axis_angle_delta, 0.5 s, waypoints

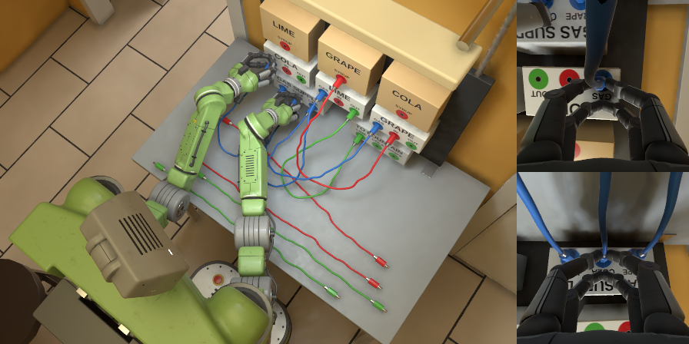R 710 146 87, 80 4 -60, -6 100 -1, 3, tips 19 -7 145, 18 12 144, -18 5 145, -18 -5 145. L 724 246 213, 94 -7 -33, 7 100 0, 9, tips 20 9 143, 18 -17 146, -18 -5 142, -18 4 142. Base. Camera 75 -365 1571, 24 28 -93, 60 -79 -9

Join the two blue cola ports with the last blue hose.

right position: 1.0 -0.2 0.1; rotation: 0.37 -0.85 0.38 1.1; gripper: 0.0; thumb: 0.0 2.4 -1.4; index: 0.0 -3.4 -2.0; middle: 0.0 -3.4 -2.4; ring: 0.0 3.4 -2.4
left position: 0.5 -0.1 0.1; rotation: -0.05 -0.98 0.19 3.6; gripper: 0.0; thumb: -0.1 -3.7 -2.9; index: 0.0 5.6 -5.1; middle: 0.0 4.4 -4.1; ring: 0.0 -4.4 -4.2
base: 0.0 0.0 0.0
